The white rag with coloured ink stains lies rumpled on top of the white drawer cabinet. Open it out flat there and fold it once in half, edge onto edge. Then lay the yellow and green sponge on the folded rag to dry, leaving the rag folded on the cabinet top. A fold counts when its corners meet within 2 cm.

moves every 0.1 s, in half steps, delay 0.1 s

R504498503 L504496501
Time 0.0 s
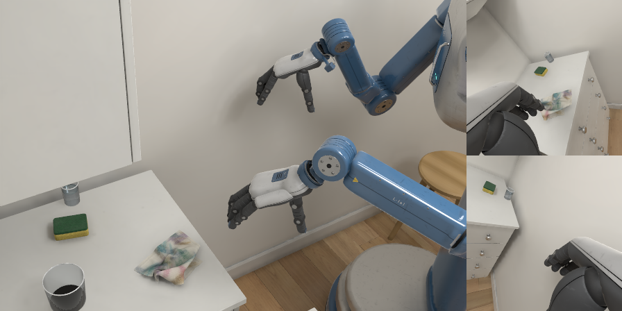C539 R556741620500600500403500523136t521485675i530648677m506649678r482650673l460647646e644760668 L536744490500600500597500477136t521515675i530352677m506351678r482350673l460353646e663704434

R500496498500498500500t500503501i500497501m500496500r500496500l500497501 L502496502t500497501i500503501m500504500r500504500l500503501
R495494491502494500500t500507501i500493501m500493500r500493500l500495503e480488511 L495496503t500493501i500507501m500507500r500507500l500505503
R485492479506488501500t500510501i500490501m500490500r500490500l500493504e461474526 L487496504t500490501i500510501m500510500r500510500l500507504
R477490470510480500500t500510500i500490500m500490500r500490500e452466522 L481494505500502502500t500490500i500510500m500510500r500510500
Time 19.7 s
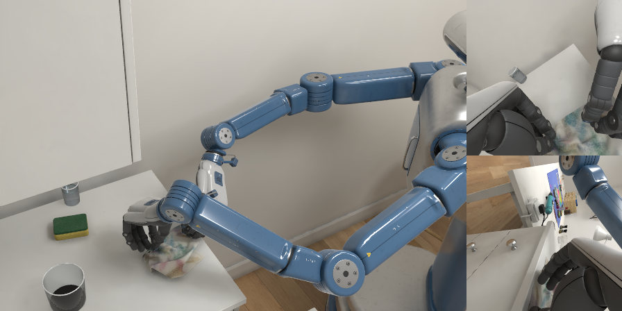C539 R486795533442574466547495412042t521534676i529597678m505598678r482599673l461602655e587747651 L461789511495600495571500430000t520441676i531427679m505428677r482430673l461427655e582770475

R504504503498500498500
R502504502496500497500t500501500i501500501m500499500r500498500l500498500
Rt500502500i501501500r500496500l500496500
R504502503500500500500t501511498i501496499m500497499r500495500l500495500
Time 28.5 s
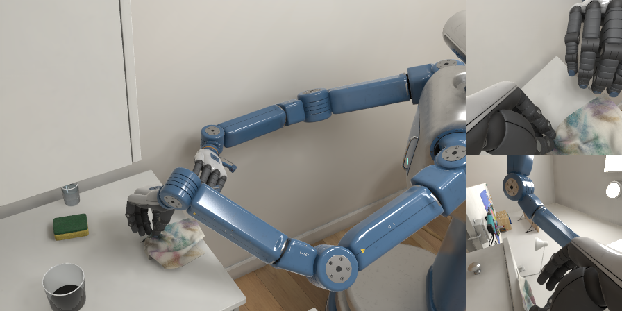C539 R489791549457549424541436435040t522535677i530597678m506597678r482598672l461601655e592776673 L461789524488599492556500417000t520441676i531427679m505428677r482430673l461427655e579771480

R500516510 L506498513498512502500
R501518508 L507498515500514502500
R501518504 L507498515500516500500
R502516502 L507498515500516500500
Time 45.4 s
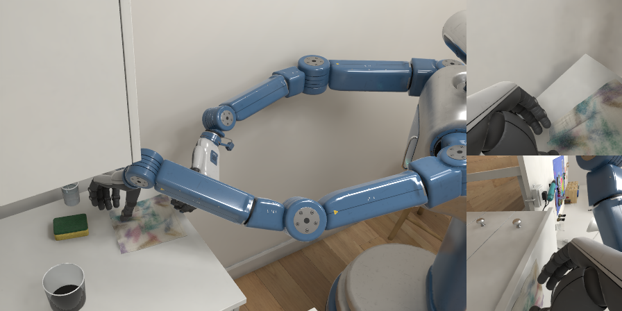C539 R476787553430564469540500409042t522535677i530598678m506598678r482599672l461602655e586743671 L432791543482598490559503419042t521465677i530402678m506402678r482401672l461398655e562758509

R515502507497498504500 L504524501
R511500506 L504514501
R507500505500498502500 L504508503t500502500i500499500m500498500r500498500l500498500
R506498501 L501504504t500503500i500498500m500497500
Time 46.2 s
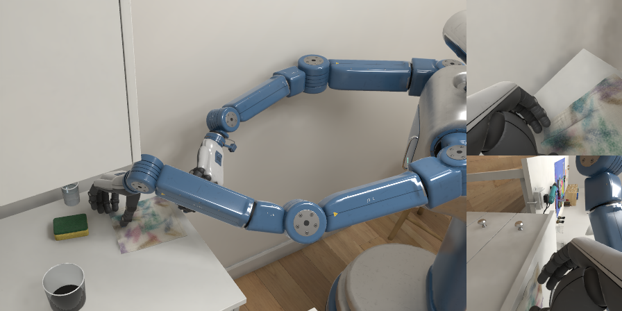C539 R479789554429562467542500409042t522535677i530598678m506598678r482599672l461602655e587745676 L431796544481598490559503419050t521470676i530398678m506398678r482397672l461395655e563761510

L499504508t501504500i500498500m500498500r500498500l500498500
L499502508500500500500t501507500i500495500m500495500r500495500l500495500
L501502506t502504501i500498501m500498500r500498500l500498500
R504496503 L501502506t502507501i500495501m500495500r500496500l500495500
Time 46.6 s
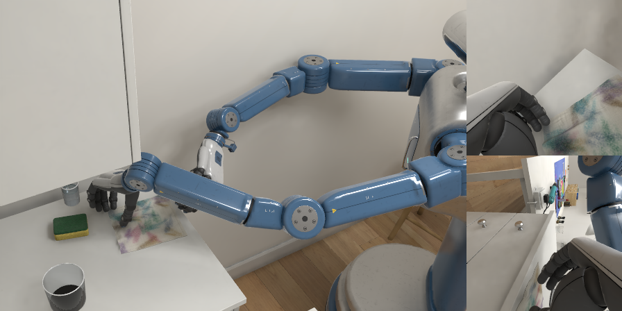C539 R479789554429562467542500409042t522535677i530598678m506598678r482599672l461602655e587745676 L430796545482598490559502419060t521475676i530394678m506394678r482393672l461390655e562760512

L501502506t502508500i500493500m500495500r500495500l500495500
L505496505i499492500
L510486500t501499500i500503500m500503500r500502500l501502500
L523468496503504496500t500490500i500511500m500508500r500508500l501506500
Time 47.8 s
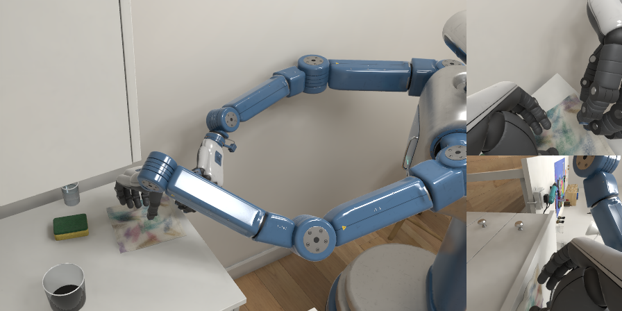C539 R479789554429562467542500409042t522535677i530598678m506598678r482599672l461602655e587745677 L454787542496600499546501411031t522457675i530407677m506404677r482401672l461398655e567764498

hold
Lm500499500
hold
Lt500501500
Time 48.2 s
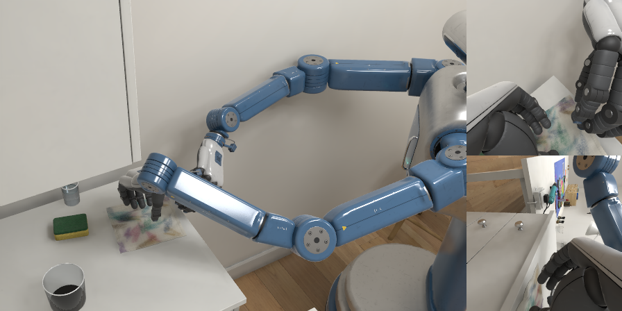C539 R479789554429562467542500409042t522535677i530598678m506598678r482599672l461602655e587745677 L456787542499600501545501411041t521464677i530402678m506402678r482401672l461398655e568764498

hold
L504496501
hold
L504496499
hold
L504496501
hold
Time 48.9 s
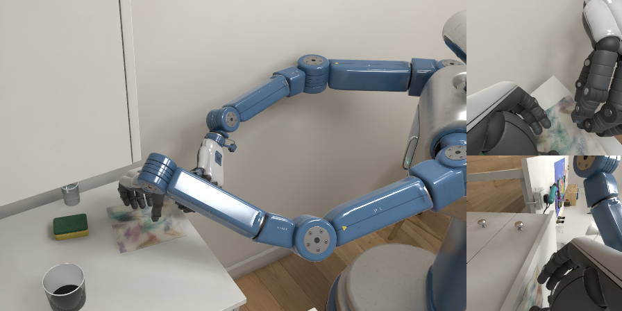C539 R479788554429562467542500409042t522535677i530598678m506598678r482599672l461602655e587745677 L456787541500600501545501411042t521465677i530402678m506402678r482401672l461398655e568764498

L503500505500502500500
L505508507500504500500
L506518511500506500500
L506528513500506500500
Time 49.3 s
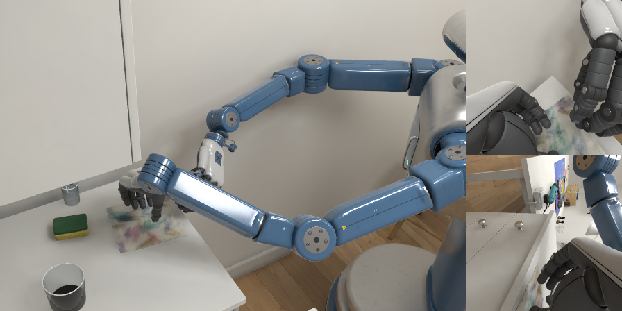C539 R479788554429562467542500409042t522535677i530598678m506598678r482599672l461602655e587745677 L456788542500600501543501410042t521465677i530402678m506402678r482401672l461398655e567764498

L504532511500506500500
L505532507
L505524505
L503514505
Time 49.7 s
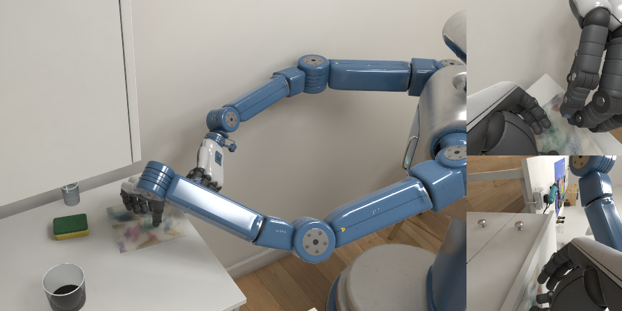C539 R479789554429562467542500409042t522535677i530598678m506598678r482599672l461602655e587745677 L457795544500600501540501408042t521465677i530402678m506402678r482401672l461398655e568767499

L502504502
hold
hold
hold
L504502503
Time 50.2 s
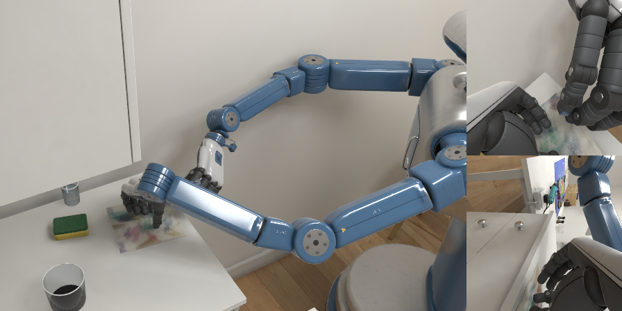C539 R479788554429562467542500409042t522535677i530598678m506598678r482599672l461602655e587745677 L456796544500600501540501408042t521465677i530402678m506402678r482401672l461398655e568768500

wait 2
Lt500498500i500503500m500502500r500501500l500502500
Lt500495500i500506500m500505500r500505500l500505500
Li500506500m500505500
Lt500495500i500506500m500505500r500505500l500505500
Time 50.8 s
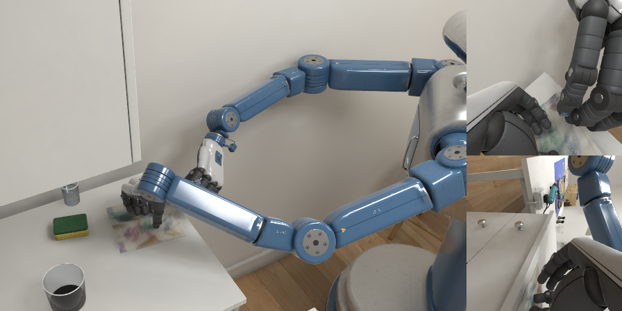C539 R479788554429562467542500409042t522535677i530598678m506598678r482599672l461602655e587745677 L457796544500600500540500408039t521464677i530405678m506404678r482403672l461400655e568768500

Lt500496500i500506500m500505500r500505500l500506500
Lt500495500i500506500m500505500l500506500
Lt500495500i500506500m500505500r500505500l500506500
Lt500495500i500506500m500505500r500505500l500506500
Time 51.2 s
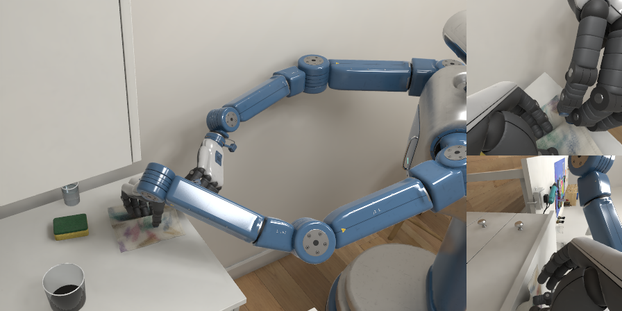C539 R479788554429562467542500409042t522535677i530598678m506598678r482599672l461602655e587745677 L457796544500600500540500408026t521459677i530413678m506411678r482409672l461408655e568768500

L504504501t500495500i500506500m500505500r500505500l500506500
Lt500495500i500507500m500505500r500505500l501506500
Lt500494500i500507500m500505500r500505500l501506500
L502504502t500494500i500507500m500506500r500505500l500506500
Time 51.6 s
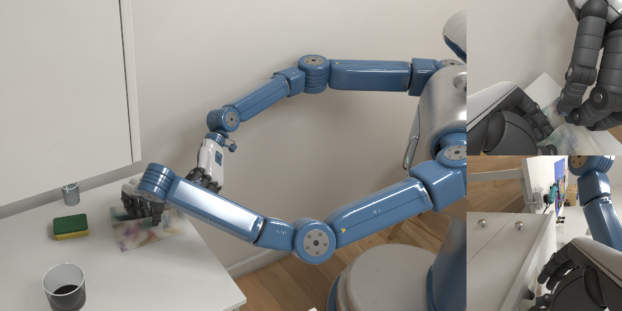C539 R479788554429562467542500409042t522535677i530598678m506598678r482599672l461602655e587745677 L457796544500600501540501408014t521454677i530420679m506417678r482416672l461415655e568768499

Lt500494500i500507499m500506500r500505500l500506500
Lt500494500i500506499m500506500r500505500l500506500
Lt500493500m500506500r500505500l500506500
Lt500492499m500506499r500505500
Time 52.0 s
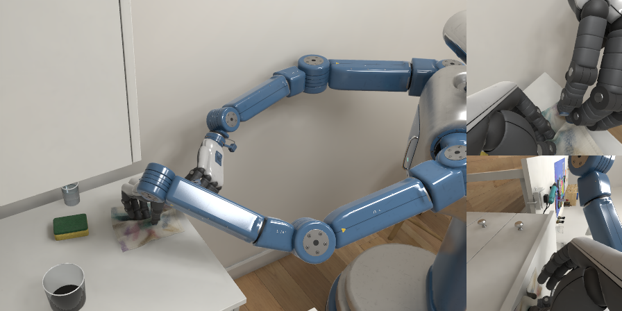C539 R479788554429562467542500409042t522535677i530598678m506598678r482599672l461602655e587745677 L457796544500600501540501408001t521448677i530428678m506425678r482422673l461423656e568768500

Lt500495499m500501499r500505500
Lt501484495i499509497m500503498r500505500
Lt503473490i498515494m501506497
Lt504464485i498520492m501508496
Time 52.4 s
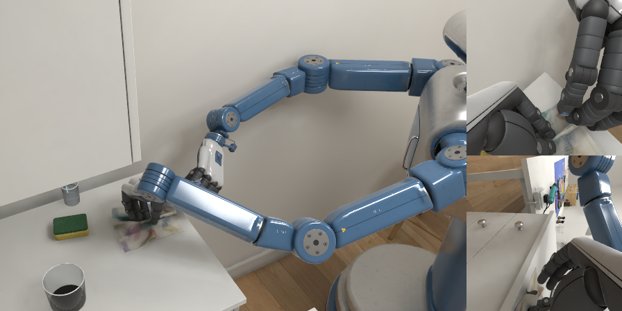C539 R479788554429562467542500409042t522535677i530598678m506598678r482599672l461602655e587745676 L457796544500600500540500408000t521446678i530428679m506429677r482428673l461427656e568768499

L504502503
L504496503t504466486
L504486503
L504470503i494518492
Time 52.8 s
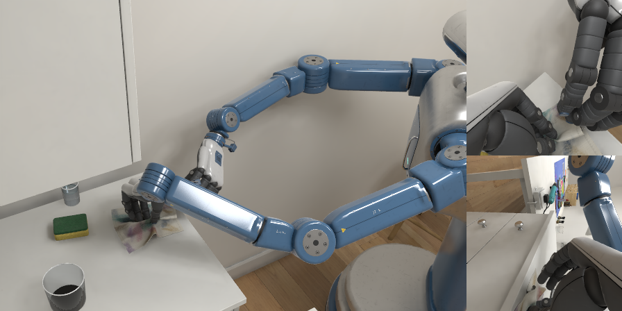C539 R479789554429562467542500409042t522535677i530598678m506598678r482599672l461602655e587745677 L456796544500600500540500408000t522444677i534429678m506430677r482430673l461427656e568768499

L504456503
L504458501
R504496503 L504472501
L504486501
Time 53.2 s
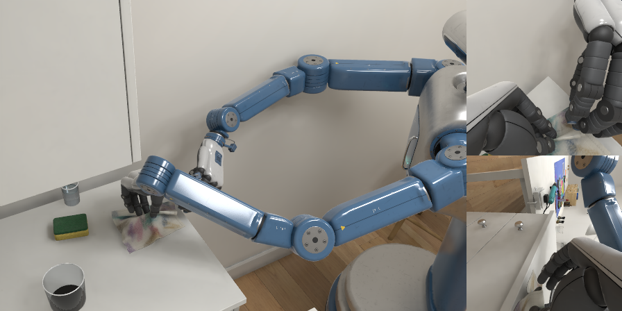C539 R479788554429562467542500409042t522535677i530598678m506598678r482599672l461602655e587745677 L456790544500600501540501408000t521443677i533427679m506429677r482430673l461427656e567765500

hold
hold
hold
R505498497503504505500
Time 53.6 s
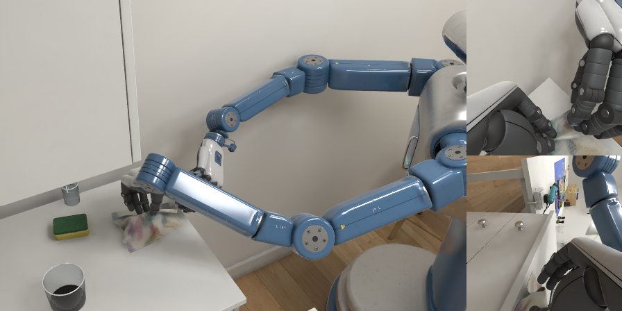C539 R479788554429562467542500409042t522535677i530598678m506598678r482599672l461602655e587745677 L457789544500600501540501408000t521443677i533427679m506429677r482430673l461427656e567764500

R508498489509506508500
R512500478516508511500
R513500472522512514500e497454459
R511502469524514514500e499460449
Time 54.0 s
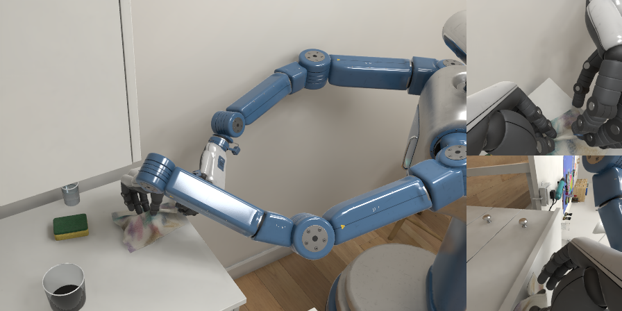C539 R479789551424560476537510408042t522535677i530598678m506598678r482599672l461602655e586739675 L457788544500600501540501408000t521443677i533427679m506429677r482430673l461427656e567764500

R505502472522512514500e498472441
R493502481518508511500e500494443
R484502489515506509500e499524449
R477502494511506506500e499536449
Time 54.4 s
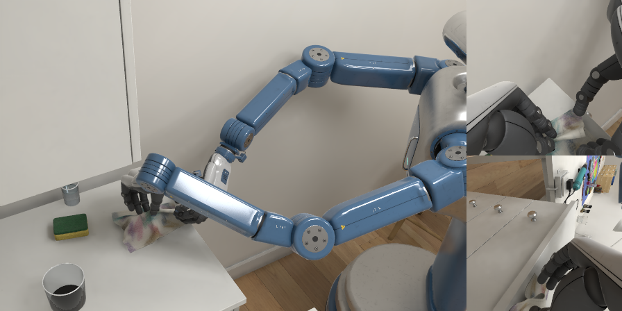C539 R478790546417555491528527408042t522535677i530598678m506598678r482599672l461602655e586731665 L457789544500600501540501408000t521443677i533427679m506429677r482430673l461427656e567765500

R477504494509506506500e501540447 Le494496513
R483504493507504505500e502538454 Le494498511
R489500496506502503500e502528466
Re502520476 L504496503
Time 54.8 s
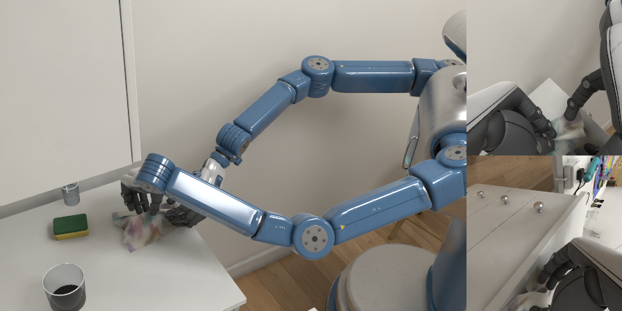C539 R473791545415553497524533409042t522535677i530598678m506598678r482599672l461602655e586736657 L457789544500600501540501408000t521443677i533427679m506429677r482430673l461427656e567765500

hold
hold
Rt500501500i500498500m500498500r500499500l500498500
Rt500504500i500495500m500495500r500496500l500495500
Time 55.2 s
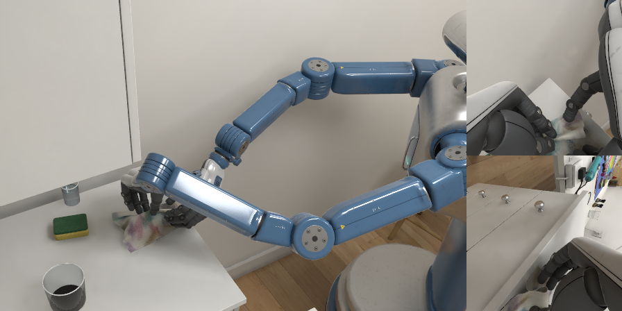C539 R472792545415553497524534409042t522535677i530598678m506598678r482599672l461602655e586737656 L457788544500600501540501408000t521443677i533427679m506429677r482430673l461427656e567765500

Rm500495500r500496500
Rt499504500i500495500m500495500r500496500l500495500 L504496501
Rt499504500i500495500m500495500r500496500l500494500
Rt500504500i500495500m500495500r500496500l500494500
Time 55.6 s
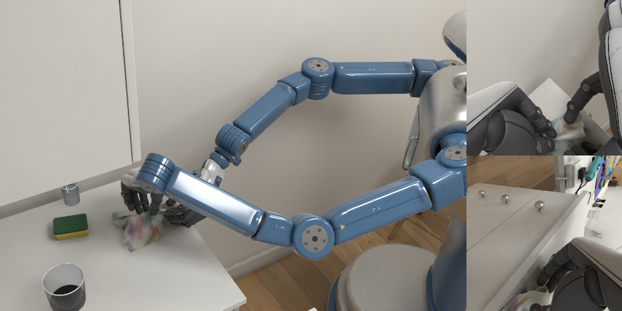C539 R472792545415553497524534409031t521539677i530592678m506592678r482594672l461596656e586737656 L457788544500600501540501408000t521443677i533427679m506429677r482430673l461427656e567765500

Rt500504500i500495500m500495500r500496500l500494500
Rt500504500i500495500m500495500r500496500l500494500
Rt500504500i500495500m500495500r500496500l500494500
Rt500504500i500495500m500494500r500496500l500494499
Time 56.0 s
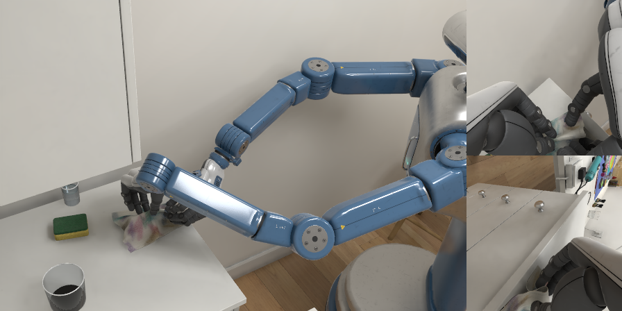C539 R472792545415553497524534409020t521544677i530585678m506585678r482589672l460587656e586737656 L457788544500600501540501408000t521443677i533427679m506429677r482430673l461427656e567765500

Rt500504500i500495500m500494500r500496500l500494499
Rt500504500i500494500m500494500r500496500l501494500
Rt500504500i500494500m500494500r500495500l501495500
Rt500505500i500494500m500494500r500495500l500495500
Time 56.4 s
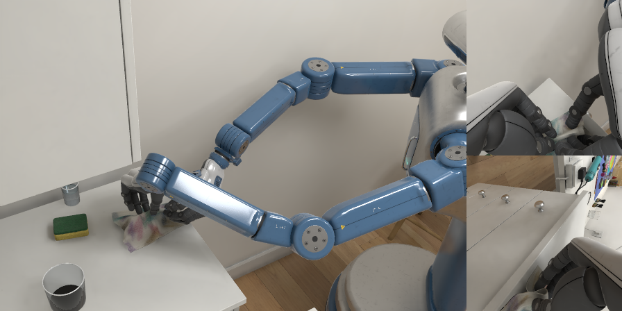C539 R472792545415553497524534409007t522549677i530579678m506578678r482583672l461580655e586737656 L457788544500600501540501408000t521443677i533427679m506429677r482430673l461427656e567765500

Rt500505500i500494500m500494500r500495500l500495500
Rt500505500i500494499m500495499r500495500l500496500
Rt500505500r500495500
Rt500506500r500495500
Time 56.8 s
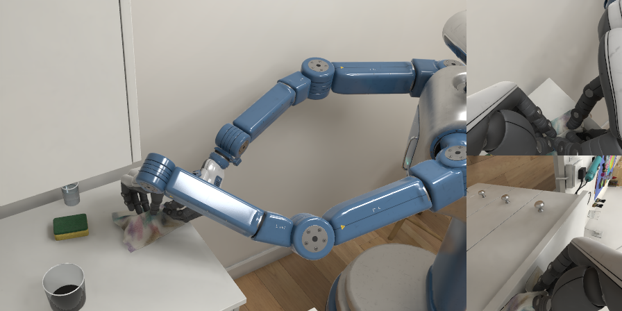C539 R472792545415553497524534409000t522553677i530573679m506571678r482577673l461574655e586737656 L457788544500600501540501408000t521443677i533427679m506429677r482430673l461427656e567765500

Rt500505499i499496499r500495500l500499500
Rt501514495i499491497m500496498r500496500
Rt502525490i498484494m501493497
Rt504534486i498480492m501491496
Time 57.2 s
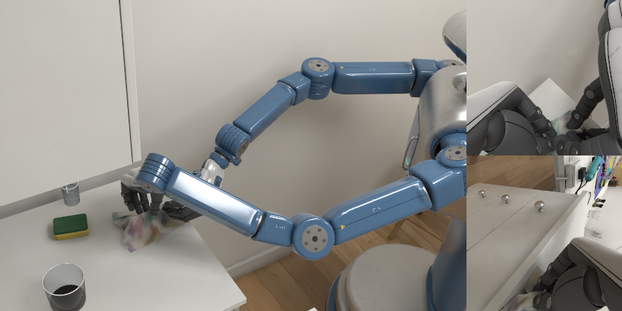C539 R472792545415553497524534409000t521555677i531573679m505570678r482571673l461573655e586737656 L457788544500600501540501408000t521443677i533427679m506429677r482430673l461427656e567765500

hold
hold
hold
Lt504472488i495517493m500506497r500498500l500498500
Lt502490495i497502498m500494500r500489501l498489501
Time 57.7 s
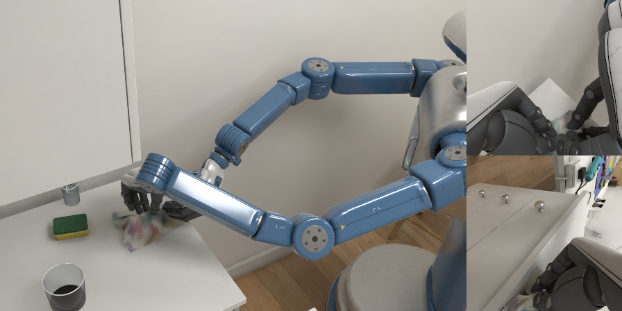C539 R472792545415553497524534409000t522556677i534571679m506570678r482570673l461573655e586737656 L457788544500600501540501408000t521443677i533427679m506429677r482430673l461427656e567765500

Lt501513500i499483500m500482501r500478501l499480501
Lt502523500i499478500m500475501r500474501l499477500
Lt501526501i499477499r501484499l502484499
Lt500513501i499489499m500490500r500492499l502491499
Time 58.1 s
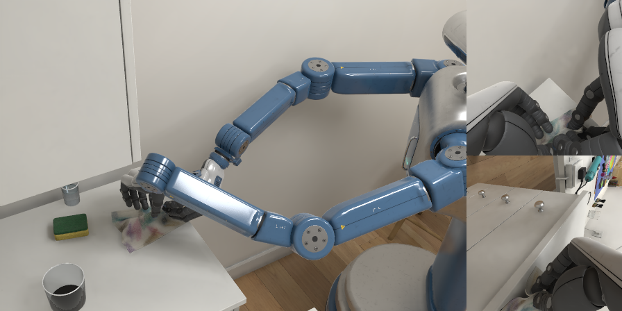C539 R472792545415553497524534409000t522556677i534571679m506570678r482570673l461573655e586737656 L457788544500600501540501408029t521458676i530408679m505407678r482405674l459404656e567765500

Lr500498499
hold
Lt500499500
L502494500
hold
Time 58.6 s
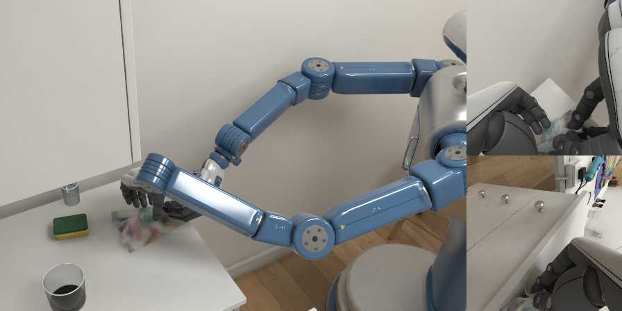C539 R472792545415553497524534409000t522556677i534571679m506570678r482570673l461573655e586737656 L457788544500600501540501408043t521466677i529402678m505402678r482401672l461399655e567765500

L504494503
L502492502
L498488500500500502500
L492482497499498504500
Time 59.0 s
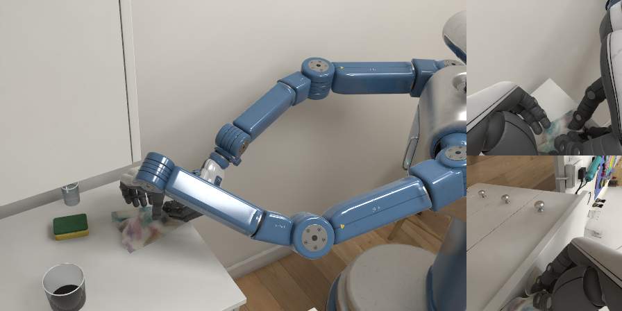C539 R472792545415553497524534409000t522556677i534571679m506570678r482570673l461573655e586737656 L456787544500600501540501408043t521465677i529402678m505402678r482401672l461399655e567764500

L485480493497498506500
L473480489497496508500
L460484485496492511500
L448488481495490515500
